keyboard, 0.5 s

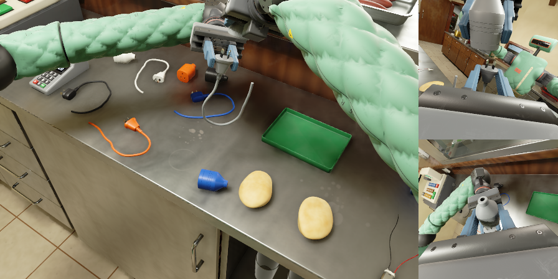R 62 347 628, -22 65 73, 94 33 -1, 41. L 27 414 603, 9 -11 -99, -97 -23 -6, 35. Camera 698, 0 72 69, 100 0 0

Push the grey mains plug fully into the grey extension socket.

R> a6 r10 s8 i5 q3 l1 x10 L> d12 r23 w1 k5 q3 j2 x10
